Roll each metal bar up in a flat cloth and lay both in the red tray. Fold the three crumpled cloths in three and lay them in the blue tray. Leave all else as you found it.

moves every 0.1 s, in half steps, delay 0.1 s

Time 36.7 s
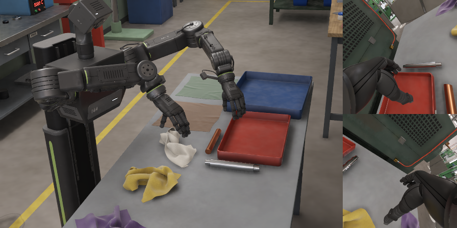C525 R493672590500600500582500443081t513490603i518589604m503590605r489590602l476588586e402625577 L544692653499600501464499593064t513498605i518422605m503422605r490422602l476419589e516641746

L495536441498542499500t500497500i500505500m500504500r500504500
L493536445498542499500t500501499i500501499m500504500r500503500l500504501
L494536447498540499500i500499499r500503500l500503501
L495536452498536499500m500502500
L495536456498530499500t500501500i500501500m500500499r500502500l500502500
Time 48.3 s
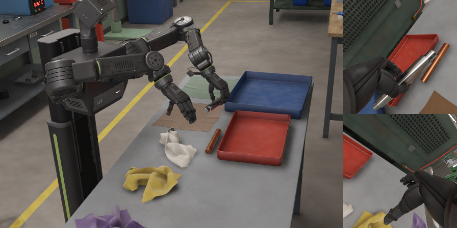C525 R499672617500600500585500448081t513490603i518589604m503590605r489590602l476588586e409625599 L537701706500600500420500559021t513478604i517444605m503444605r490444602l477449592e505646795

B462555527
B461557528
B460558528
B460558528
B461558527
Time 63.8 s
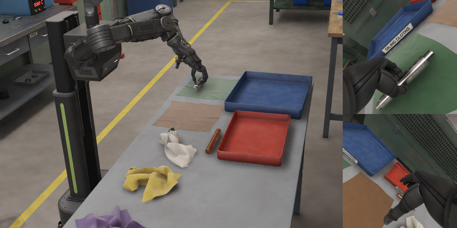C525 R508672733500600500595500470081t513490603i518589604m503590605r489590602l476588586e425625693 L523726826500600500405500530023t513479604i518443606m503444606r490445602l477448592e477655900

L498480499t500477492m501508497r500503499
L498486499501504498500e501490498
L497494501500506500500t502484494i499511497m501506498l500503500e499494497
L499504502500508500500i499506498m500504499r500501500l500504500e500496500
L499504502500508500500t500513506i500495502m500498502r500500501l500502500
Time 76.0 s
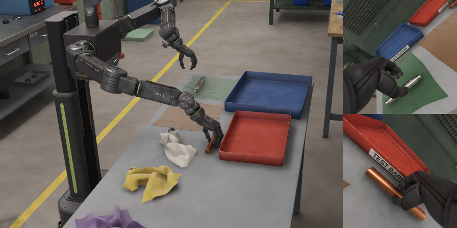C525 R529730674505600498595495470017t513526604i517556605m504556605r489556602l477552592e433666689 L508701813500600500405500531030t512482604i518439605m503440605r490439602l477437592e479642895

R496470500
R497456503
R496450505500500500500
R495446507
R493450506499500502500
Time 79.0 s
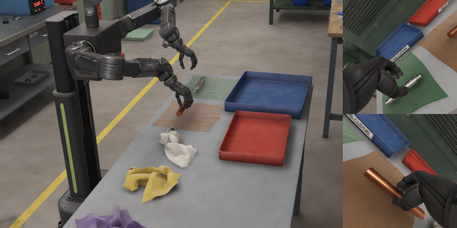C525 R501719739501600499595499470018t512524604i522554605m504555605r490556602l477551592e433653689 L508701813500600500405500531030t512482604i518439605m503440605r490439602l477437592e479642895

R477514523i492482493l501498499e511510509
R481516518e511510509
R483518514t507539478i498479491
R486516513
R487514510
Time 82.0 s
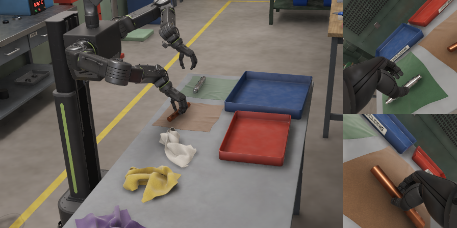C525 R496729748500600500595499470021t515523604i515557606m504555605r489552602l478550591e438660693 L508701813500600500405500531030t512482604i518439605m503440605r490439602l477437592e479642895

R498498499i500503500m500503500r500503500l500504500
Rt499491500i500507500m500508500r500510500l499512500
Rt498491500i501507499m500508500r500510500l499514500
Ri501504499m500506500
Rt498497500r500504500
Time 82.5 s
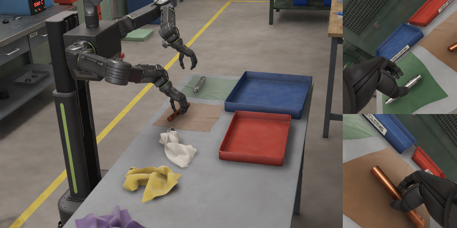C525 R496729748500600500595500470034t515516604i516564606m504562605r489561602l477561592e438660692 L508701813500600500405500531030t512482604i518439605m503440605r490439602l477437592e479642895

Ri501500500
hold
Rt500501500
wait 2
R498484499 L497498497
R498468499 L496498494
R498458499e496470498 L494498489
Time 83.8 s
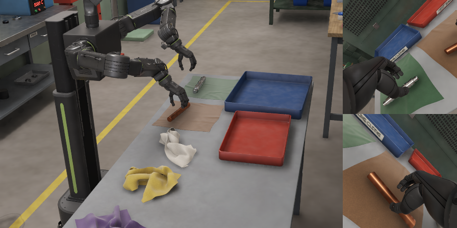C525 R496722748500600500595499470038t513514604i517565605m504565605r489565602l477566591e437652692 L507702809500600500405500531030t512482604i518439605m503440605r490439602l477437592e482641890

R463496464t500508500i500496500m500498500r500499500 L461540418e540476393
R447498451t501517496i500491498m500495499r500498500l500498500 L456546411e538478377
R437500440t500502500i500498500m500499500 L454550410e534492375
R434498436t499496501m500499501r500498500l500498500 L455552413e527500377
R437500438 L461552424e520512389
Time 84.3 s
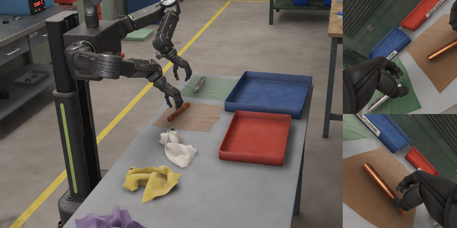C525 R489721740501600500595499470018t514528602i517557604m504560604r489562602l477564591e428651686 L500710792500600500405500530030t512482604i518439605m503440605r490439602l477437592e490637869

R445500446 L467548436e511506400
R457504458t500498500 L474542449e504504415
R469506467 L480538461e502506431
R475514472499500502500 L483536469e503516447
R480520476 L487536475e503522458
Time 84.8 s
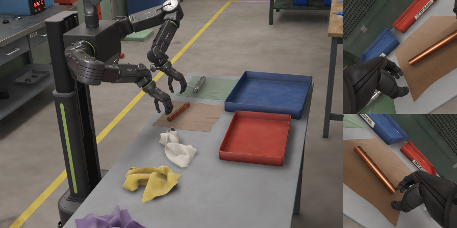C525 R479721729501600500595499470030t512518604i517560605m504561606r489561602l477563591e413652678 L494720779500600500405500530030t512482604i518439605m503440605r490439602l477437592e493638849

R484526482 L488534482
R487530486 L490532487
R491522492 L492522492
R495512496
hold
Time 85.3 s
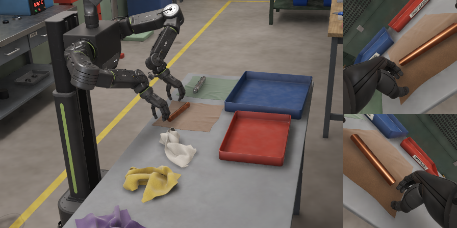C525 R475727725500600500595500470030t512518604i517560605m504561606r489561602l477563591e408655677 L492727775500600500405500530030t512482604i518439605m503440605r490439602l477437592e493643842

hold
L499498502
hold
hold
hold
L500498504
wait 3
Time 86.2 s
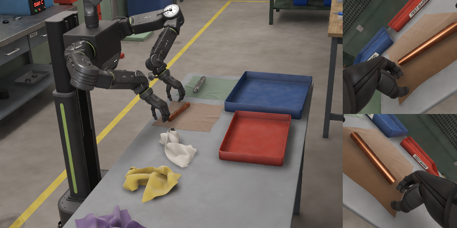C525 R475727725500600500595500470030t512518604i517560605m504561606r489561602l477563591e408656677 L492727775500600500405500531030t512482604i518439605m503440605r490439602l477437592e493643842

hold
R498484504t500498500i500502500m500501499r500502500l500502500 L500484500t500502500i500498500m500498500r500498500l500498500
R500470504t500497500i500503500m500502499r500503500l500503500 L502470501t500503500m500497500
R502464505i500503500m500503500 L503464499t500503500i500497500r500497500l500497500
R505468504t500498500i500502500r500502500l500502500 L505470498t500503500m500498500
R508480506503506499500 L513480490497506503500
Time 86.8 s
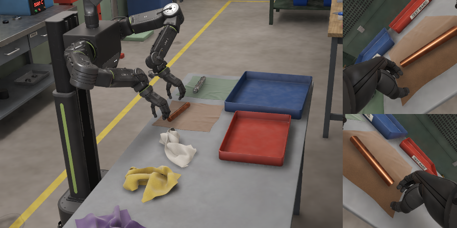C525 R476724725500600500595500470034t512516604i518563605m504563605r489564602l477565591e408654677 L492724774500600500405500531034t512484604i518437605m503437605r490437602l477435592e493641843

R516488509506512496500t500498500i500501500m500501500r500501500l500501500 L521490483494510504500i500499500m500499500r500499500l500499500e501496513
R524496515509516495500i500501500 L533496475489516504500m500499500e502500516
R531498520511516496500i500502500m500501500r500501500l500501500 L539498469489516504500t500501500i500499500m500499500r500499500l500499500
R536498522511516496500i500501500 L546498465489518504500m500499500
R536498522511518496500t501499500i500501500m500501500r500501500l500501500 L546498465489518504500t500501500i500499500m500499500r500499500l500499500
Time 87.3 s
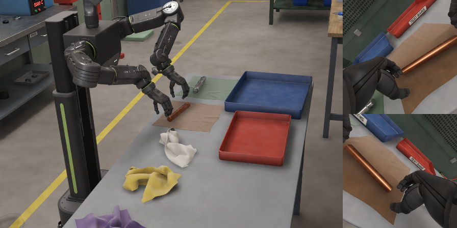C525 R479721727502600504593500463038t512514604i518564605m504564605r489565602l477567591e411654678 L497721770498600496407499537038t512486604i518436605m503436605r490435602l477434592e493640845

R531498518509518495500e538500514 L539498469489518504500i500499500r500499500l500499500
R522500514509516495500e529498513 L532500477490516502500
R513504510506512496500 L519504486491512500500
R504510506 L509510495
R501518503 L500518500
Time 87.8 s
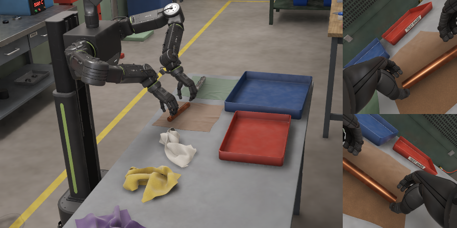C525 R486721730505599510588500452039t513513604i518565605m504565606r489566602l477567591e418654680 L505722764494599490412500548039t512486604i518435605m503435605r490434602l477433592e494643847

R499528502t500501500m500499500r500499500l500499500 L499526502t500499500r500501500l500501500
R499536502i500499500 L499536502i500501500m500501500
R497538501 L499540502
R497528501 L499530502
R497516501 L497516503
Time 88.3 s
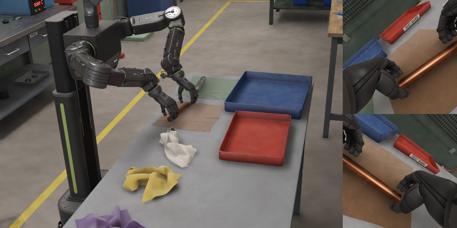C525 R486727730506599511587500451038t513514604i518565605m504565605r489565602l477567591e419657681 L505727764494599489413500549038t512486604i518435605m503435605r490435602l477433592e495648846

Le499496493
hold
hold
hold
hold
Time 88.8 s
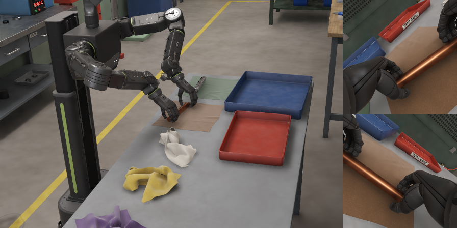C525 R486729730506599510587500451038t513514604i518564605m504564605r489565602l477567591e420658681 L505729764494599489413500549038t512486604i518435605m503436605r490435602l477433592e495648846

Rt500505500i500495500m500495500r500495500l500494500 Lt500495500i500505500m500505500r500505500l500505500
hold
Ri500495500m500494500r500495500 Li500505500m500505500r500505500l500505500
Rt500504500i500495500m500494500r500495500l499495500 Lt500496500i500505500m500505500r500505500l500505500
Rt499504500i500495500r500495500 Lt500496500i500504500m500505500r500505500l500505500
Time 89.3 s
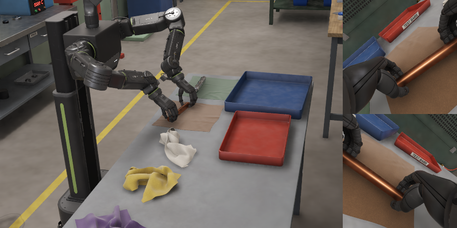C525 R486729730506599510587500451028t513519604i518559605m504559606r489560602l477561591e420658681 L505729764494599489413500549028t512481604i518440605m503440605r490440602l476439592e495648846

Ri500501500m500500499 Lt500496500i500499500m500500499
Rt500501500i500499500m500499500r500496500l500496500 Lt500498499i500501499m500500499r500504500l500504500
Rt501509498i500495499m500497499r500496500l500496500 Lt501490497i500505499m500502499
Rt502520494i500488497m500493498r500501500l501500500 Lt502480493i500512497m500507499r500499500l501500500
Rt503525490i500486495m500491497r500497500l500497500 Lt503476491i500513496m500508498r500502500l501502500
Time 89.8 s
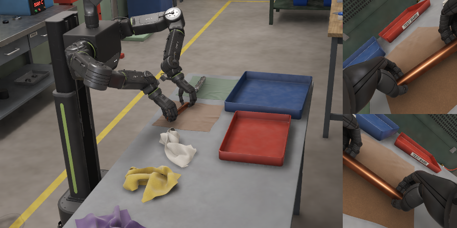C525 R486729730506599510587500451021t513523604i518556605m504556605r489553602l477555591e420658681 L505729764494599489413501549021t513476604i518443605m503443605r490446602l476445592e495648846

Rt502523491 Li499513496
Rt502523491i499485495m500490497r500495500l500496500 Li499514496m501508497r500504500l500503500
Lt502478492m501509497
hold
Rl500499500
hold
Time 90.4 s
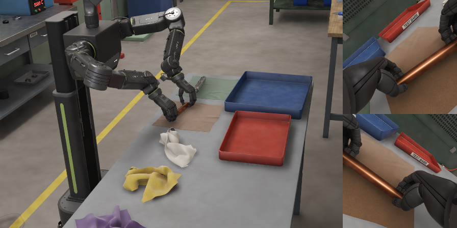C525 R486729730506599510587500451018t513525604i518555605m503556606r489549602l477551591e420658681 L505729764494599489413501549018t513475604i518444605m504443605r490449602l477447592e495648846

hold
R499492502 L499494502
R499486502 L499488502
R499484502 L499484502
R499482502 L497484501500498500500
R500486500500494500500 L495488502500494500500
R503490499500488500500 L493492501500488500500
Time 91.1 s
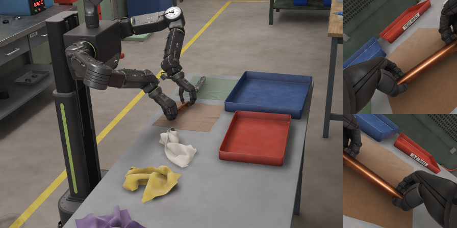C525 R486728730506599510587500451018t513525604i518556605m503556606r489549602l477551591e419657681 L505728764494599489412500548019t513474604i518444605m504443605r490449602l477447592e494647846

R507492494500484500500 L490492502500486500500
R509494493500484500500 L488494503500484500500
R512494492500484500500e493490497 L485494504500482500500
R512496492501482498500e496490500 L485496504500482500500
R511496494499482497500e497492501 L486496503500482500500
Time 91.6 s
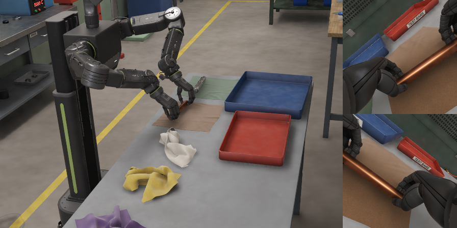C525 R488727729504599511592500461018t512525604i517555605m503556606r489549602l477551591e417656680 L503727764495599489408500539019t512474604i518444605m504443605r490449602l477447592e494647844

R509496495499484497500 L488498503500484500500
R503498497500488500500
R500500500500494500500 L495500502500494500500
R499502502 L497502503
R499504502 L499506502
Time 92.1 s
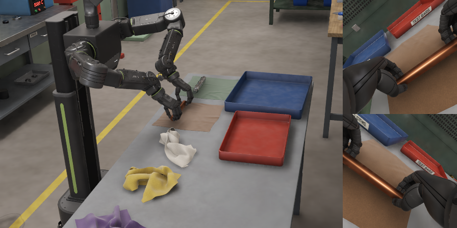C525 R489727728504599512595500470018t512525604i517556605m503556606r489549602l477551591e416655679 L501727764496599488405500531019t512474604i518444605m504443605r490449602l477447592e494648842

R499506502m501490495 L499508502
R498508504 L499508502
hold
hold
hold
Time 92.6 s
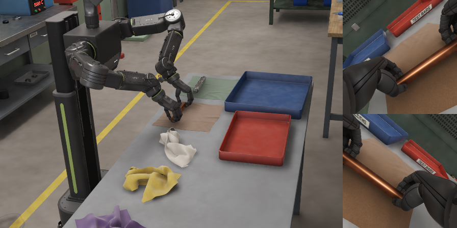C525 R490729728504599511595500470018t512525604i517555605m503555605r489549602l477551591e416656679 L502729764496599488405500530019t512474604i518444605m504443605r490449602l477447592e494649842

Lt503479492i499515495m500510496
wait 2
R499498502t501512497i500492498m500495498 L498500504t502489497i500508498m500505498
Rt501500500i500499500m500499500 Lt500499500i501500500m501500500
Rt500499500i500501500m500501500r500501500l500501500 Lt500501500i501499500m500499500r500499500l500499500
Rt500499500i500502500m500502500r500502500l500502500 Lt500501500i500498500m500498500r500498500l500498500
Rt500499500i500503500m500503500r500503500l500503500 Lt500501500i500498500m500498500r500497500l500497500
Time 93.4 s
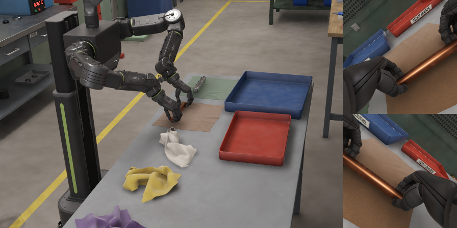C525 R490729728504599511595500470021t513522604i518556605m503556606r489549602l477551591e416656679 L501729764496599488405500531021t512476604i518443605m504442605r490449602l477447592e494649842

Rt500498500i500503500m500503500r500504500l500504500 Lt500502500i500497500m500497500r500496500l500496500
Rt500492500i500507500m500506500r500512500l499512500 Lt500508500i500494500m500494500r500490500l500490500
Rt500493500i500505500r500512500l500511500 Lt500508500i500496500m500496500r500490500l500490500
Rt500495500l500509500 Lt500506500i500497500r500492500
hold
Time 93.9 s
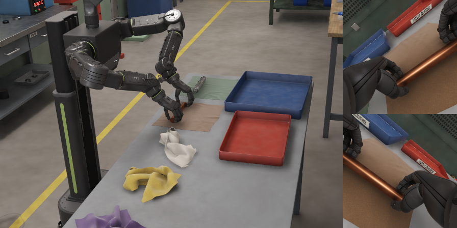C525 R490729728504599511595500470034t512516604i518563605m503562605r489560602l477562592e417656679 L502729764496599488405500530033t512483604i518437605m503437605r490440602l477438592e494649842

hold
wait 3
R497484501 L499484502
R497472501 L499470502
R497462501 L498462504
R496462500 L498462506
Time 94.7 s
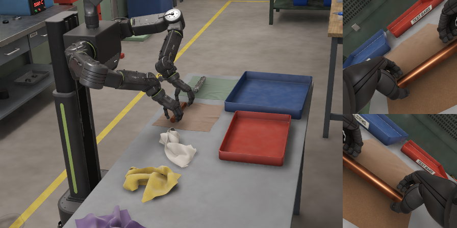C525 R490728728504599512595500469036t512515604i518564605m503564605r489564602l477565592e416656679 L502728764496599488405500531036t512485604i518436605m503437605r490436602l477435592e494648842

R496470498 L499470506
R495478496t500502500i500499500m500499500r500499500l500499500 L499478508t500499500r500501500l500501500e498482506
R486486496495500502500t500501500 L492488514503500497500i500501500m500501500
R472492494492500503500t500502500i500498500m500498500r500498500 L483494523508500497500t500498500i500502500m500502500r500502500l500502500
R454498495488500503500t501507499i500497499r500499500l500499500 L469498532512500497500t501492499i500504499r500501500l500501500
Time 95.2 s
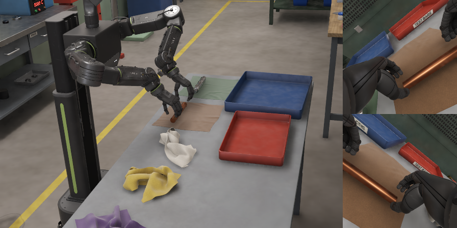C525 R489722727504599511595500469035t512516604i518563605m503563605r489563602l477565592e414653679 L501722765497599489405500530036t512485604i518436605m503437605r490437602l477435592e494644844

R439500495487500505500t500502500i500498500m500498500r500498500l500498500 L460500542513500495500t500499500i500502500m500502500r500502500l500502500
R438502497485500504500t501509498i500495499m500497499 L458502541513500495500t501493499i500504499m500502499
R446504499487500505500t500498501i500500501m500499500 L463502534513500495500t501484496i500509498m500506498
R463506499e492498499 L473506523t500501500i500500501m500501500e497494488
R478508501 L483508514t499506501i500497501m500499501e498496490
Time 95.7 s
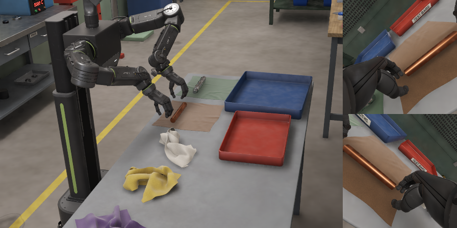C525 R478722725501600502595499469024t513522603i518559605m503560605r489561602l477563592e408654677 L495722772500600497405501530022t513476603i518442604m503441604r490439602l477437592e493642844

R486512503497500501500t500498500 L489514510
R490516502 L492516508502500501500t500505501
R492522503 L493522506
R495524502 L494526504
R495528502 L497528503
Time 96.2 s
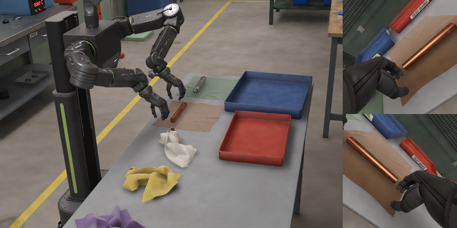C525 R475725725500600500595500469030t513518604i518561606m503560605r489561602l477563592e408654677 L492725774500600500405500530030t513482604i518440605m503440605r490439602l477437592e493643843

R497528503 L497528503
R497522503 L497522503
hold
hold
hold
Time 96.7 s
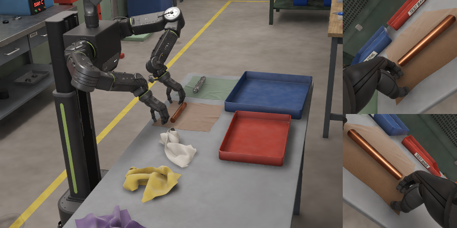C525 R474730725500600500595500469030t513518604i518561606m503560605r489561602l477563592e409657677 L492730775500600500405500530030t513482604i518440605m503440605r490439602l477437592e494647842

hold
R499500502 L499500502499500497500
R499502502499500497500 L499502502
R499504502498500495500 L498504504498500495500
R497504501498500495500 L498504504498500495500
hold
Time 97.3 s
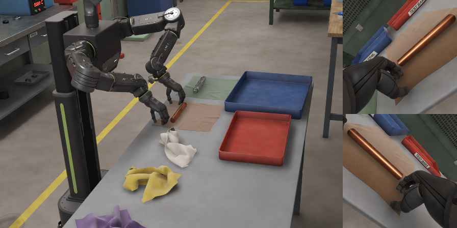C525 R474731725501600499595499469030t513518604i518561606m503560605r489561602l477563592e409658677 L492731775501600500405502530030t513482604i518440605m503440605r490439602l477437592e494647841

R499504502499500497500 L499504502
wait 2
Lt499501501
hold
Rt500502500i500497499m500499500r500496500l500496500 Lt500498500i500501500m500501500r500504500l500504500
R503504499t501512498i500492498m500496499r500493500l500493500 L504504502t501488497i500507499m500504499r500506500l500506500
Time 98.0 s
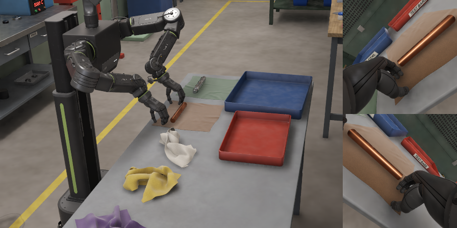C525 R474731725503600499595497469030t512518604i518561606m503560605r489561602l477563592e409658677 L491731775503600499405503530029t512481604i518440605m503440605r490439602l477437592e494648841

R505504498t502522494i500487497m500494498 L506504501t502477493i500513497m500507498r500506500l500506500
R507502499t504534486i499482494m501490497r500496500l500496500 L509504500t504466485i499519494m500511497r500504500
R507500499t504530485i499483494m501490497r500496500l500496500 L507500499t504471485i499517494m500510497r500504500l500504500
R504498500t503522487i499485494m500490497r500496500l500496500 L504498500t503479488i499514494m500509497r500504500l500504500
R504496500i500483493m500493498r500495500l500495500 L504498502t503480489i500516494m500507498r500504500l500505500
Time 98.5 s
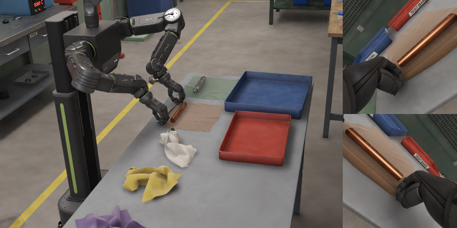C525 R476731725503600499595497469000t513542597i517550603m504550602r489553602l477555592e409658677 L493731774503600499405503530000t514459598i517450603m503451602r490447602l476445592e494648841

Rt503515492i500483494r500496500l500496500 L504498502t503484491i500516494r500504500l500504500
R504498500t505517490i502481492m500494498r500496500l500496500 L506498501t504482489i501518493m501506498r500504500l500504500
Rt505515492i503482493m500494499r500496500l500496500 Lt502485491i500517494m501505499r500504500l501504500
R502498501t505518489i502479491m501492498 Lt502484491r500504500
R502498501t503516491i499481492r500497500l500497500 L502500501t501486492i494515494l500503500
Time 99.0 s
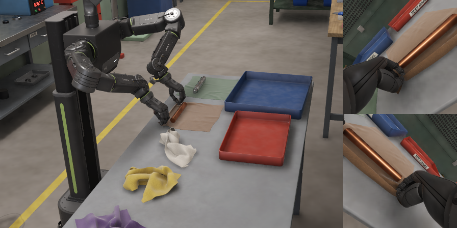C525 R477731724503600499595497469000t514543598i518549605m503547603r489546602l477548592e410658677 L494731774503600499405503530000t515457598i523451604m504454602r490453602l477451592e494648841

Rt503518489i498480491m501493497 Lt502483490i494517493m500506498r500502500l500502500e499494497
R502500501t503520488i497479491m500493497r500498500l500498500 L502500501t503481488i495519492m500507498r500502500l500502500
Rt502518489i495481491r500498500l500498500
Rt502516491i498481492r500498500 Lt503482489l500501500
Rt502512494i498483493m500495498r500498500l500498500 Lt502485492i499519492m501505498r500502500l500502500
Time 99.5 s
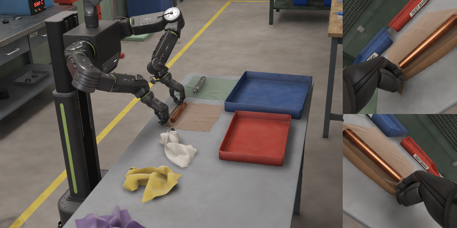C525 R477731724503600499595496469000t514543599i519548605m503546604r489543602l477545592e410658677 L494731774503600499405504530000t515456599i518449605m503456603r490456602l477454592e494647841

Rt502514493i498482493m500494498 Lt502483490i498521491m501505497
R500500500t504523485i498476489m501491496 Lt503477485i497524489m501507496
Rt506525483i500475487m501490495r500499500l500499500 Lt503476483i497525488
Rt506525482i501474486 Lm500508496
Rt505525482m501489495r500499500l500499500
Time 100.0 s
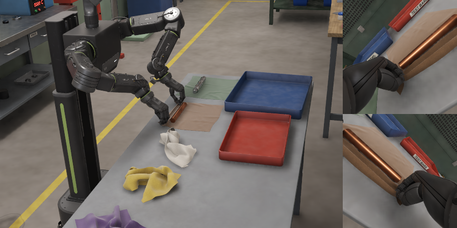C525 R477731724503600499595496469000t513543600i518549606m503545604r489541602l477543592e410658677 L494731774503600499405504530000t516456599i519449606m505456604r490458602l477456592e494647841

Ri498474487m501490495r500499500l500499500 Li497526488
Rt505525482r500499500 Lr500501500
Rl500499500 Lt503476482l500501500
Rt505526481i497473486m502491495r500499500l500499500 Lt503475482m499509495
Rr500499500l500498500 Li497526487
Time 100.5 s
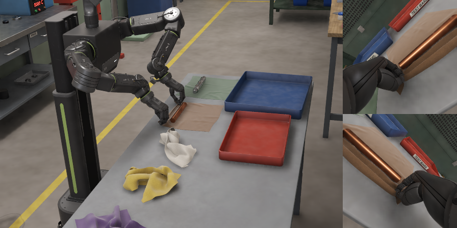C525 R477731724503600499595496469000t514543600i518549606m501542604r489540602l477542592e410658677 L494731774503600499405504530000t515456599i519449606m505457604r490459602l477457592e494647841

Li497527487
Rt504526481i497472486m502492495r500499500 Lt503475482m501503499r500501500l500501500
Li497528487
Rt504527481 Lr500501500l500501500
Lt503474481m501502499r500501500l500501500
R499502502m503492496r500499500
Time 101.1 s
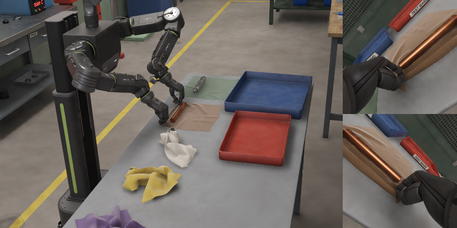C525 R477731724503600499595496469000t514544600i518549607m502542603r489539602l477540592e410658677 L494731774503600499405504530000t515456600i519449607m503464601r490460602l477458592e494647841

R499498502t505527480 L501498503i497529486
R499492502i497471485m502491495 L501492503
R502486501 L502486501t503474480m500504498
R502480501e498486499 L500482500
R501478503e500484500 L499478502
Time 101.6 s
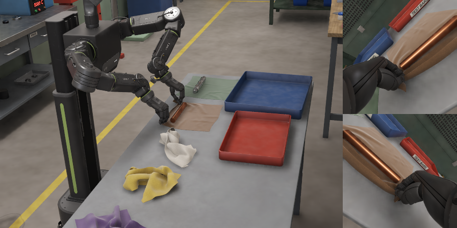C525 R478730724503600499595497469000t517545600i520551607m507543605r489538602l477540592e409658677 L495730774503600499405503530000t516456600i519449607m505462602r490460602l476459592e494646841

R499478502e498484499 L499478502
R501480503 L499478502
R502480501 L499480502
R501484503 L499484502
R499488502
